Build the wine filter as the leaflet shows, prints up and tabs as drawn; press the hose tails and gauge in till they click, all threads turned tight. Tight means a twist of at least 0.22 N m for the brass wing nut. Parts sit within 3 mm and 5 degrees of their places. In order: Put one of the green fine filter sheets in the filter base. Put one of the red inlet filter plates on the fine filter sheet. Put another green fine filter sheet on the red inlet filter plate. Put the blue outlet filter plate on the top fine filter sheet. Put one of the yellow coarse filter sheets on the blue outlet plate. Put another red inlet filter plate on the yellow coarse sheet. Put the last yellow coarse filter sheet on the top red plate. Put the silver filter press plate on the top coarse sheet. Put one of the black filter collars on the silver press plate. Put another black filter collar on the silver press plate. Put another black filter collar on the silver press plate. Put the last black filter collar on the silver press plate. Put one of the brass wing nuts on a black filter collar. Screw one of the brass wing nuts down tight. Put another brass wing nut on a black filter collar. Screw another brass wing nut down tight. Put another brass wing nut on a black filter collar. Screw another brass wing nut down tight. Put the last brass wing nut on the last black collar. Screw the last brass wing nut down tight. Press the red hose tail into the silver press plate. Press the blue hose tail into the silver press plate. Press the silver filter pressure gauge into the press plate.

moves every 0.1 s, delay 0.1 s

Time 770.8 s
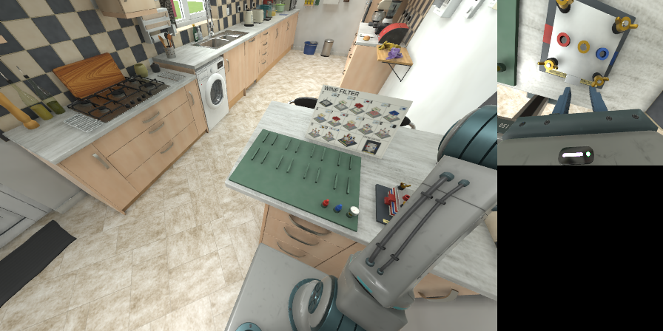C549 R660639312500600500600500500035e586538293

R501500517500492500500
R504500516500491500500
R510501510500491500500
R515500504501492500500
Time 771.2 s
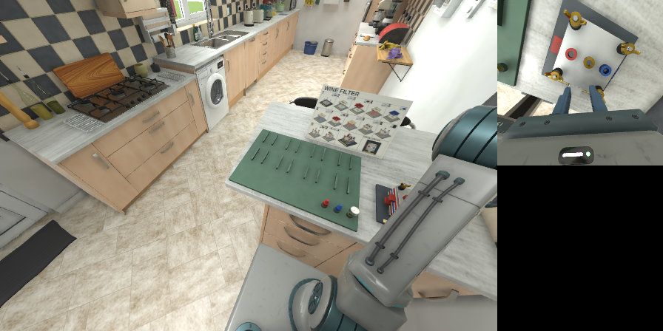C549 R661639318500600499599500511034e587540295

R517500500501492500500
R517500496500492500500
R514501489500492500500
R510500483500492500500
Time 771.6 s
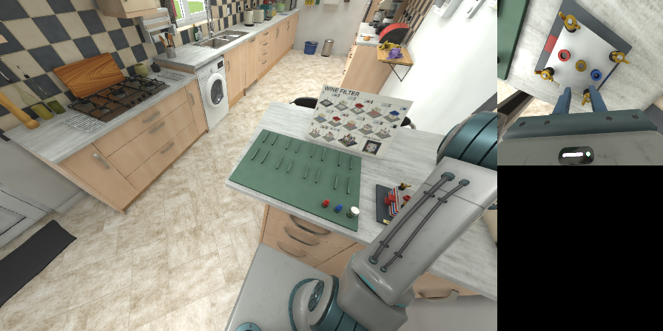C549 R667639318500600500597500522034e592542294

R507500480500492500500
R505500479500492500500
R499500481500492500500
R493500485500492500500
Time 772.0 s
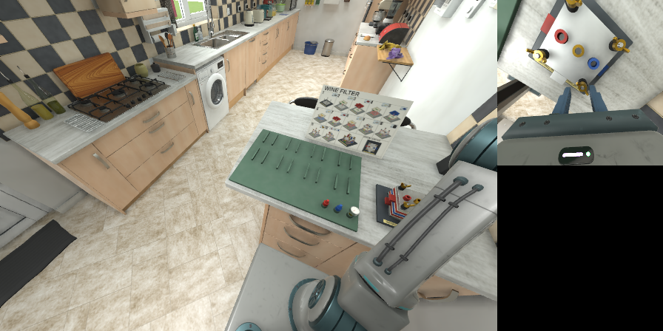C549 R669640310500600500594500533035e594540290

R487500488500492500500
R485500492500492500500
R484500498500492500500
R486500506500492500500
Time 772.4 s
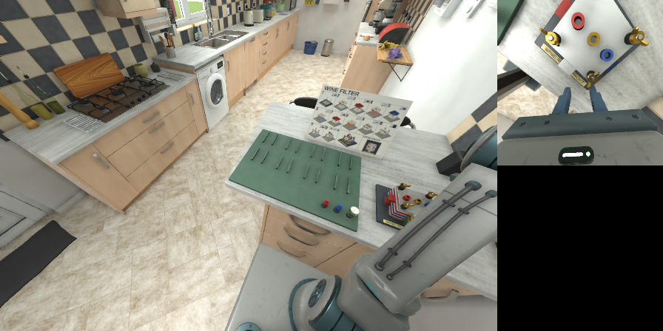C549 R664640306500600500590500544035e590537287

R488500511500492500500
R491500514500492500500
R493500516500492500500e496502507
R496500516500492500500
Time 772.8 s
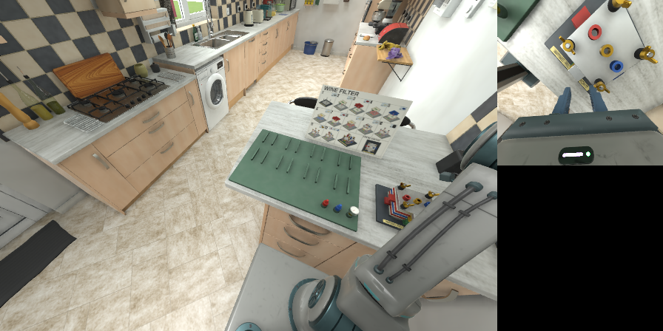C549 R660640310500600500585499553035e588536288

R504500514500492500500
R511500511500491500500
R516500507500491500500
R517500504500492500500
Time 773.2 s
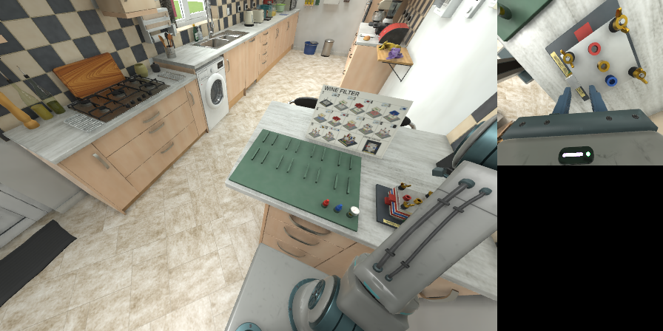C549 R662640315500600500578500563034e591538290

R517500497500492500500
R515501491500493500503
R512501493500495500500
R508502499
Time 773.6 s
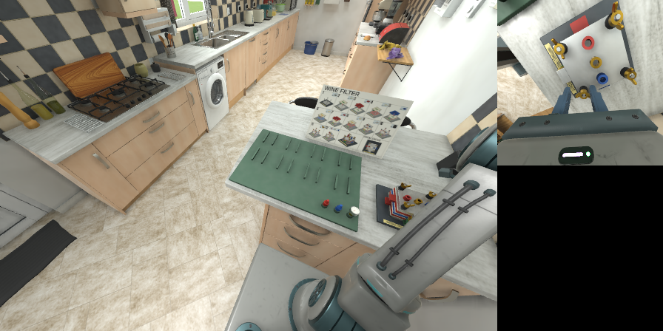C549 R668640314500600500571500571037e595541289

R504504502
R500504501
hold
hold
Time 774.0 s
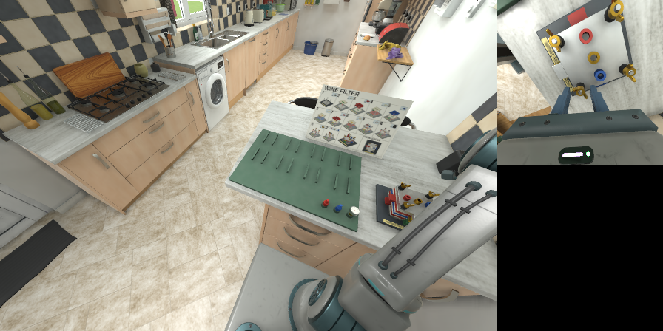C549 R670641314500600500570500572038e596542290

hold
R500500500500500500469
hold
hold
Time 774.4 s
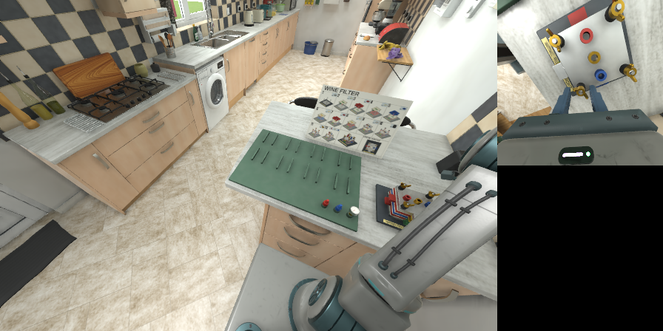C549 R670641314500600500570500572015e596542290

hold
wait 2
R499500500500522500500
R499500500500543500500
R499500500500555500500e492505517
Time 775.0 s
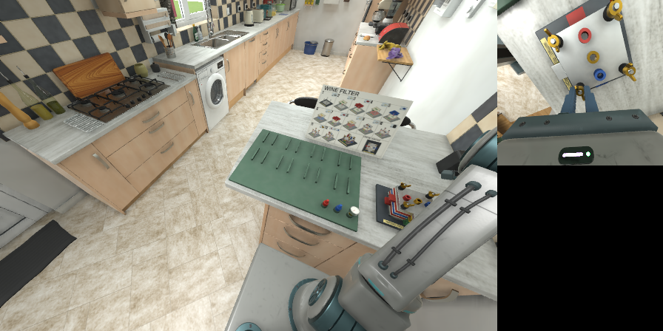C549 R670641314500600500582500558015e595542291

R499500500500555500500
R500500500499556500500
R500499500499556500500
R500499500500556499500
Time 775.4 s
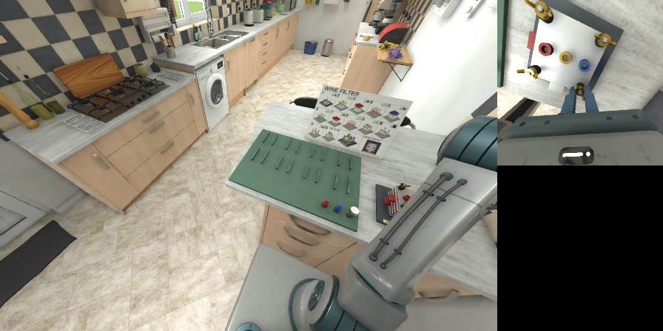C549 R669641314500600500599500484015e592545298

R500499500500555499500e492508517
R500499500500555499500
R501499500500555500500
R501499500500556500500
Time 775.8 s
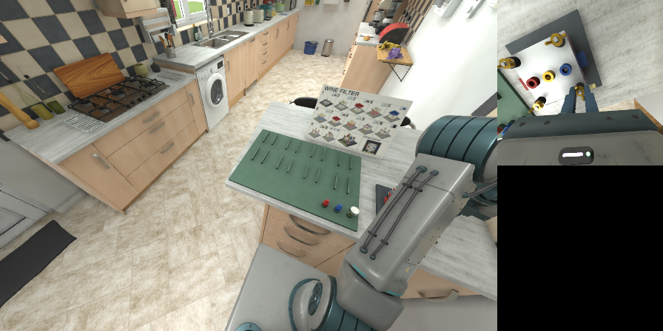C549 R669641314500600500560500420015e589548304

R501499500500556500500e494512518
R501499500500556499500
R501498499500555499500
R501498499500556499500
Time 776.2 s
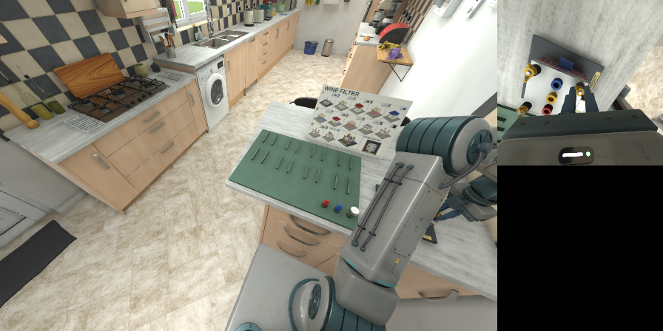C549 R669642314500600500487500401015e587553311

R501498499500554500500e495515516
R501498499500544500500
R501498499500531500500
R501498499500520499500
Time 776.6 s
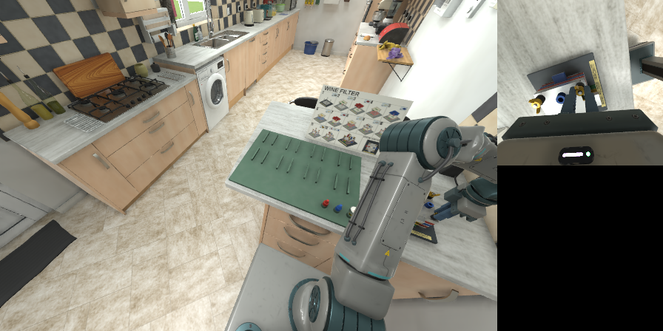C549 R669642314500600500429500429015e586557316

R500498499499514500500
R500498499499509500500
hold
R500498499500503500500
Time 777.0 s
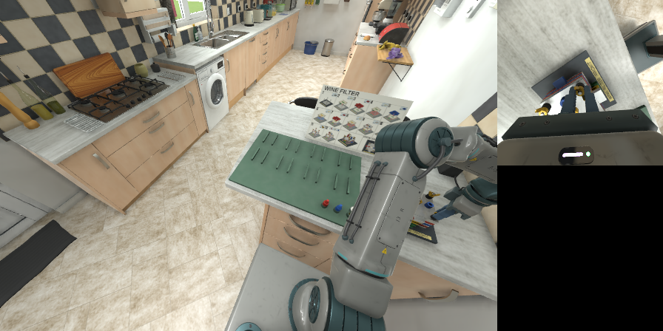C549 R669642314500600500419500441015e585558317

R500498499500503500500
R500498499500504500500
hold
hold
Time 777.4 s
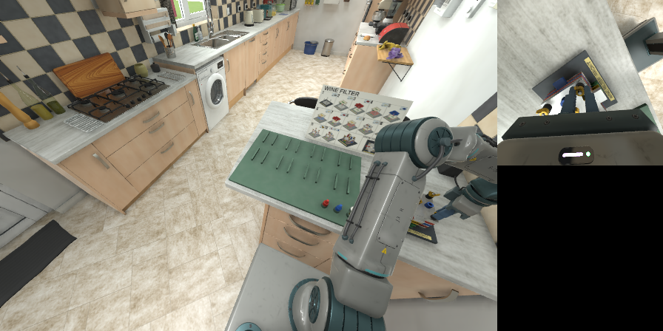C549 R669642314500600500418500443015e585558317

R500498499500502500515
hold
hold
hold
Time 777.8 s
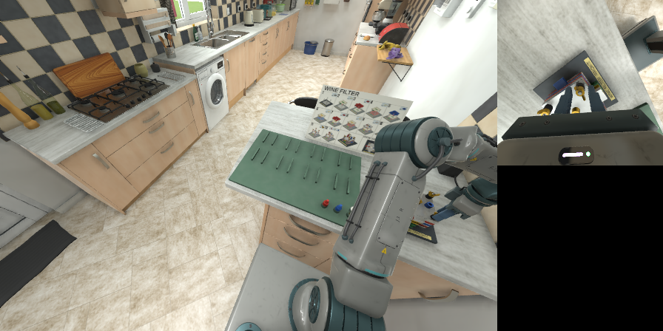C549 R670641314500600500417500445030e585558317

hold
hold
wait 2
R500489500
R499477500500499500500
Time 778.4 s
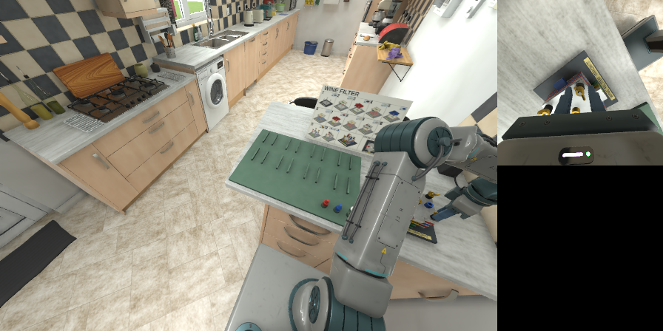C549 R669641314500600500416500445030e585558316

R496472501500496500500
R490477503500492500500
R482485505500487500500e481486497
R474491506500483500500
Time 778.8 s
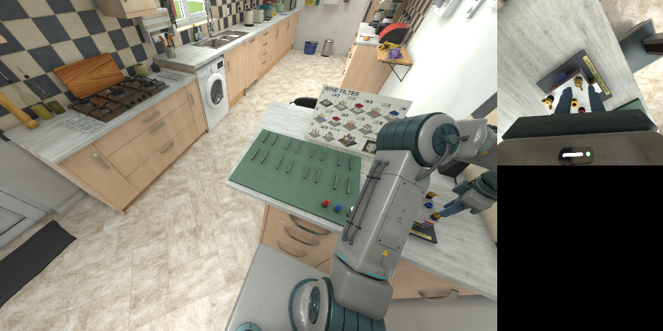C549 R667631315500600500421500439030e580552314

R469496507500480500500
R469500507500479500500
R469503507500479500500
R469504507499480500500
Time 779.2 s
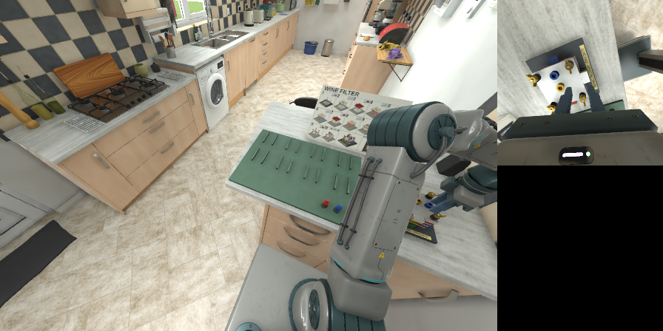C549 R655630318500600500441500420030e570545311

R469505507499480500500
R469505507500480500500
R469505507500480501500e479489490
R469505507500480501500
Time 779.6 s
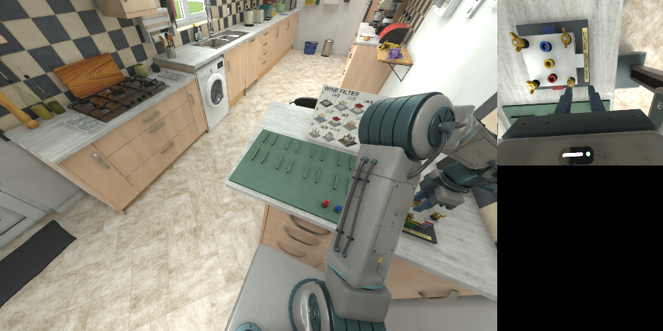C549 R643632321501600500465500406030e561540307

R469505508500480500500
R469505507500479500500
R469505507500479500500
R469505507499480500500
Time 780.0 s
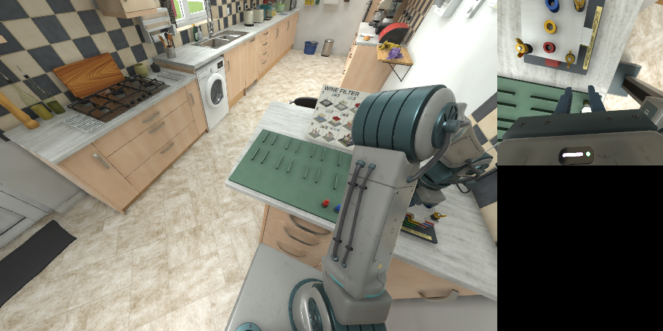C549 R630634323500600500494500400030e554535301

R469505508500480500500
R469505507500480501500
R470505507500480501500
R470505507499480500500e488493488
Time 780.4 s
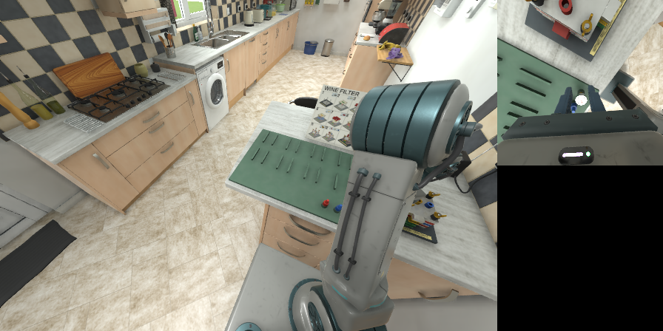C549 R618636326500600500522500402030e549531295

R469505507500479500500e488494488
R469505507500480500500
R469505507500480500500
R470505507500480500500
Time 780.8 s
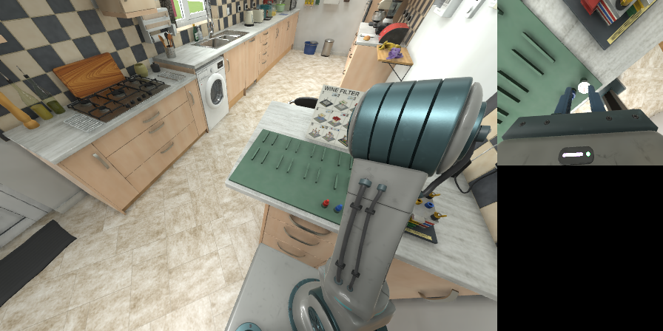C549 R605638329500600500548500412030e545528290

R469505507500479501500
R469505507500480501500
R469506508500480500500
R470506507500480500500
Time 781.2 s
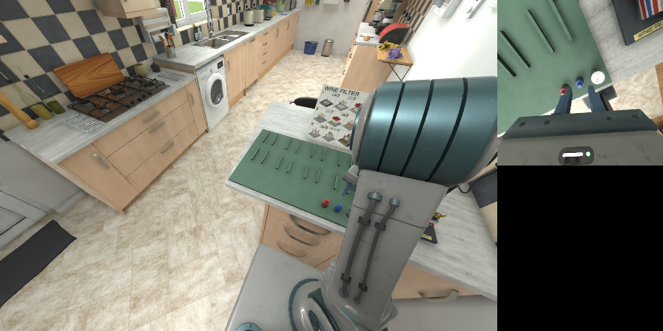C549 R593640332500600500571500429030e542526285

R471507507500480500500
R474508506500482500500
R481511504500486500500
R490512502500492500500
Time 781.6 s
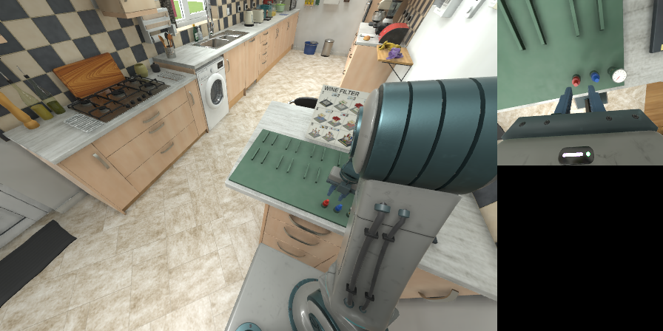C549 R582643335501600500587500451030e541526284

R498509501500496501500
hold
R500500500
hold
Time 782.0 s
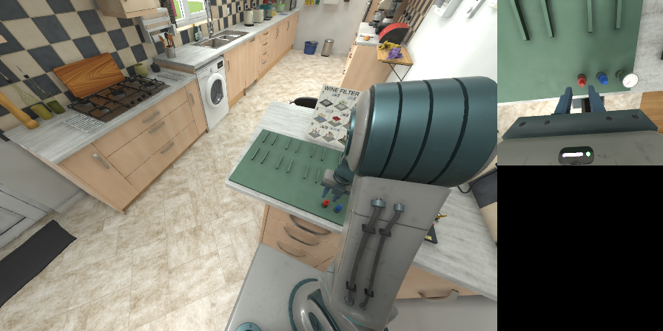C549 R580646335500600500590500456030e541526286

hold
R503509500
R504518500
R504525500
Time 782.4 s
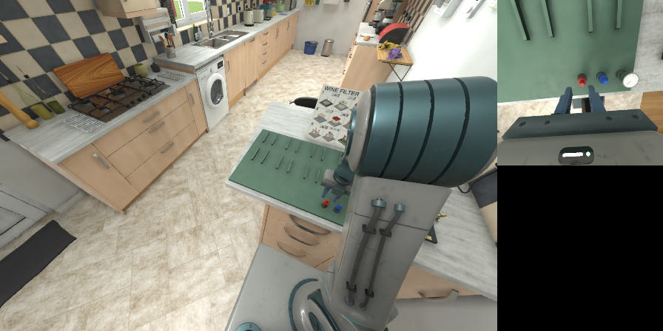C549 R581648335500600500590500455030e542528289

R502525500e499511522
R500521499e499510519
R500515499
R500508500
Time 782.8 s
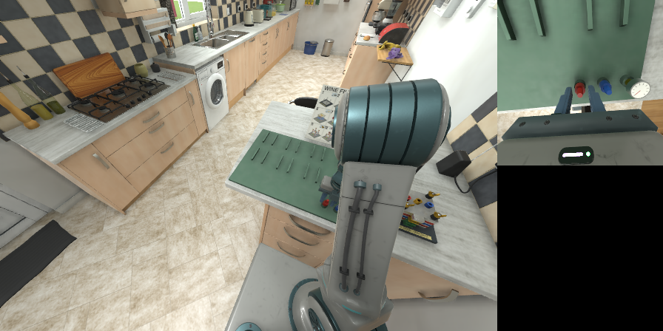C549 R581658335500600500590500456030e542532296

hold
hold
R500500500500500499477
hold
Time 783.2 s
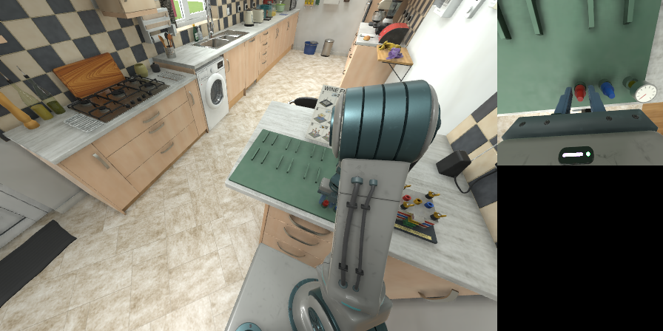C549 R581659335500600500590500455025e542532297

hold
hold
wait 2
R500489500
R501479500
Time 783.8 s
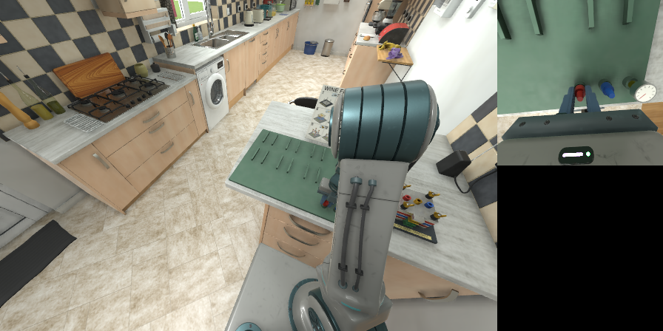C549 R581658335501600500590500456019e541531296

R506471500
R513470500
R528472500
R541476499
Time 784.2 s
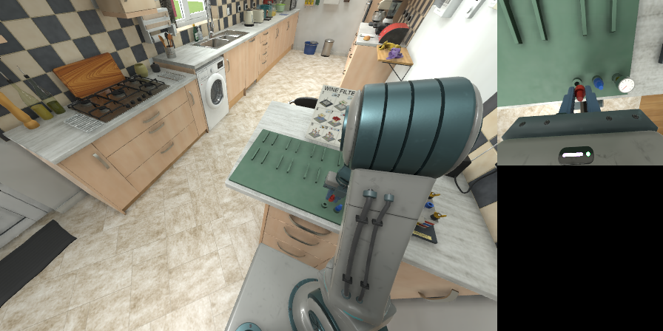C549 R587646335501600500590500456019e543527288

R551481499
R553486500500499500500
R554488500e520509517
R554489499e521510518
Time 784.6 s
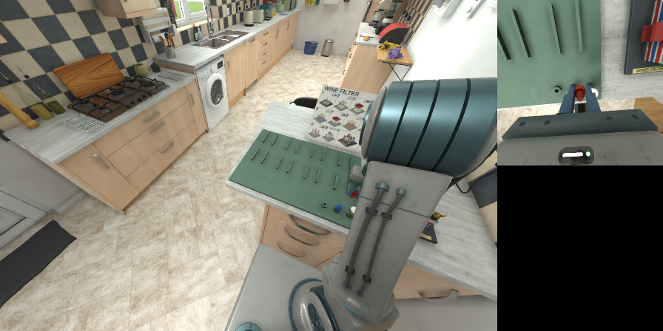C549 R607640335500600500590500456019e551529292

R555488499e523511518
R555489499
R554489499
R554489499500499500500
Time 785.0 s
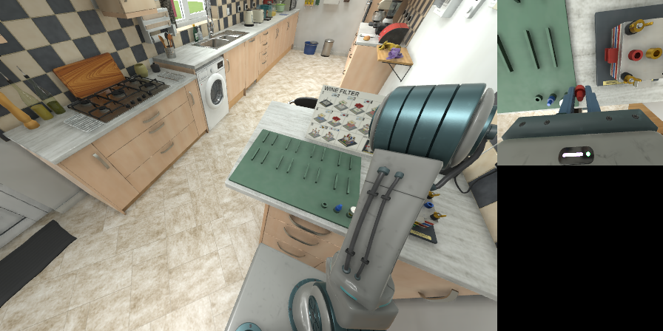C549 R629635335500600500590500456019e561534299

R554488499
R552489500
R545493500
R536497500e522516510
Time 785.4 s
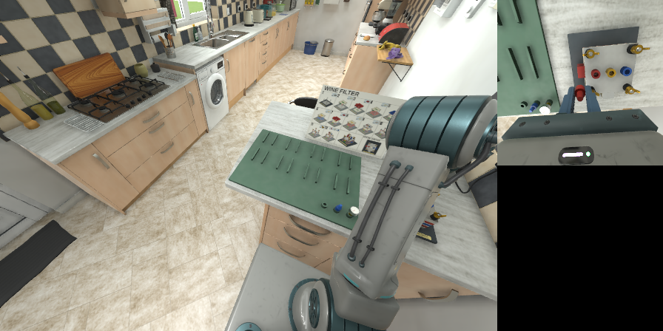C549 R650631334500600500590500457019e574540304

R522504499
R510508500
R502507500
hold
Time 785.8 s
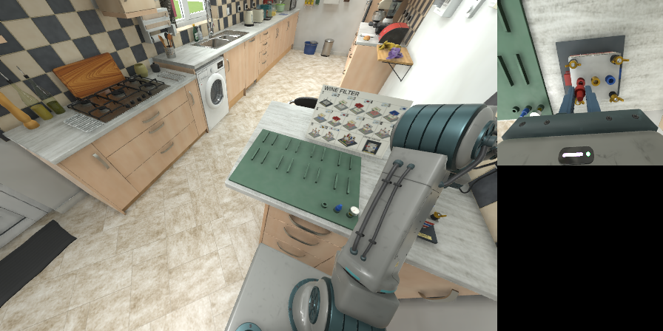C549 R656633334500600500590500457019e578544306

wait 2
R500501500
R500502499
R500504499
R500505499
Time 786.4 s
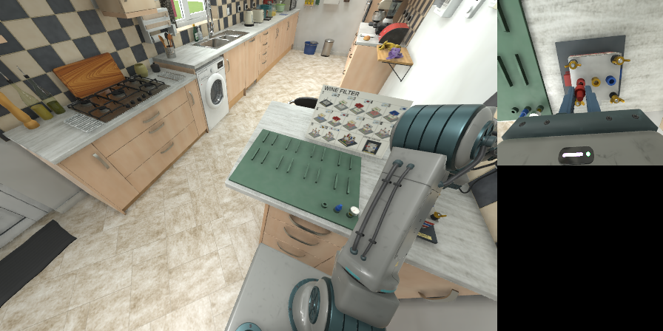C549 R656634334500600500590500457019e578544306

R500506499499500500500
R501506499
R501506499
R500505499
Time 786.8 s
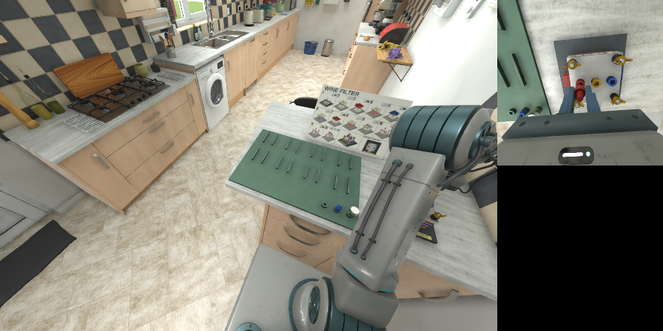C549 R656636334500600499590500457019e579545307

R500505499
R500505500
R500506500
R500506500
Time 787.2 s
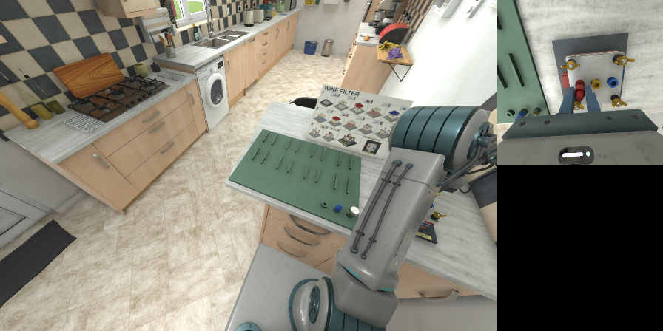C549 R656638334500600499590500457019e580546308

R500506500
R500506500
R500506500
R500505500
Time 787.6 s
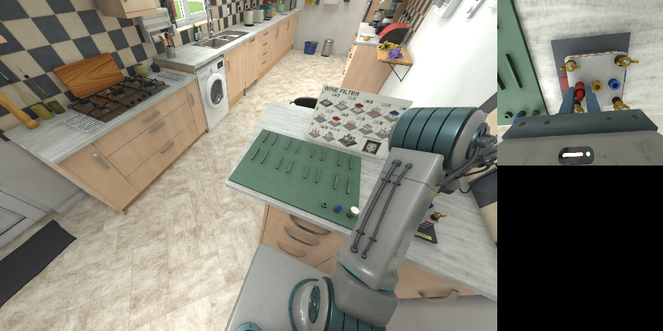C549 R656641334500600499590500457019e580546308

R500506500
R500508500
R500511500
R500513500
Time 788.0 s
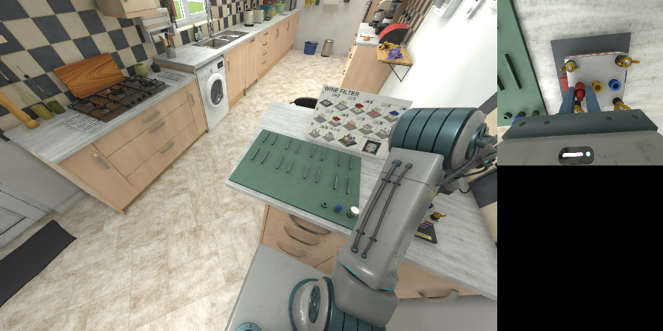C549 R656641334500600500590500457019e581546308

R500515500
hold
R500514500
hold
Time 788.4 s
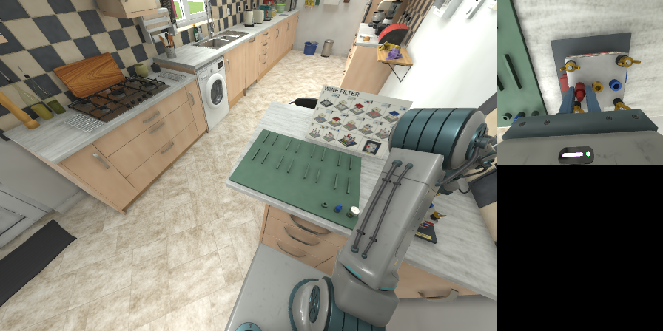C549 R657641334501600500590500457019e581546309

hold
R500505500
R500498500
R500497500
hold
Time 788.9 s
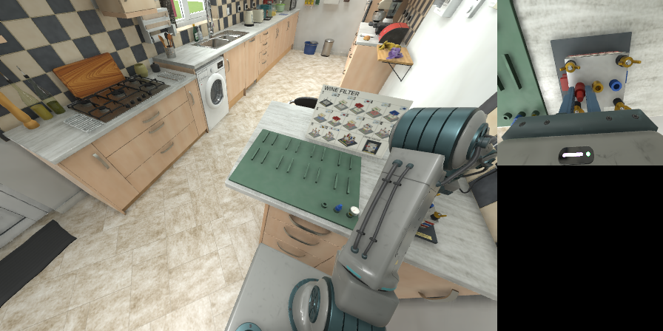C549 R656641334500600500590500457019e580546308

hold
R500500500
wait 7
R500500500500500500510
R500500500500500500509
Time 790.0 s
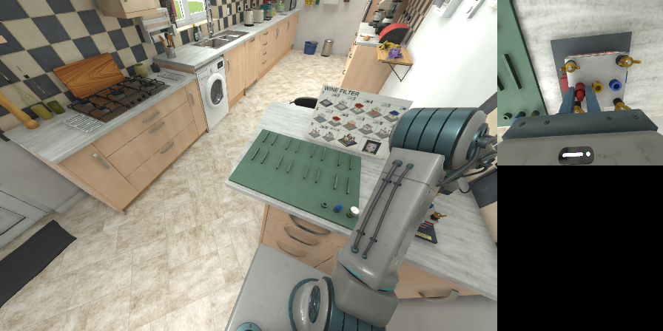C549 R656641334500600500590500457025e580546308

hold
hold
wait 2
R500488500
R499476500
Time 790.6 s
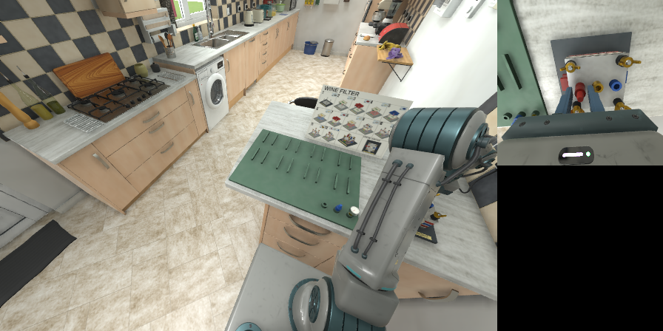C549 R656640334500600499590500457028e580546307

R497468500500501500500
R492470500500502500500
R481478499500507500500
R469488497500511500500
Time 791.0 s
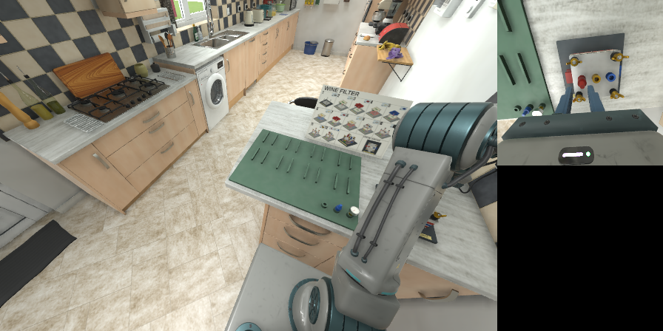C549 R652629333500600500588500453028e575540303

R456500497500515501500
R450508497500517501500e465486492
R448514497500519500500
R448516497500519500500
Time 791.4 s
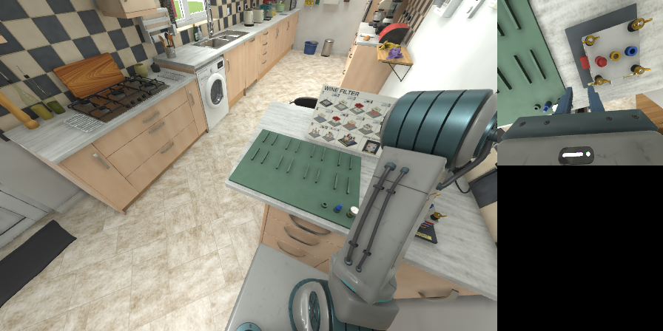C549 R634631332500600500575500434028e562534299

R448517496500519500500
R449518496500518501500
R449518496500518500500
R449518497500518500500
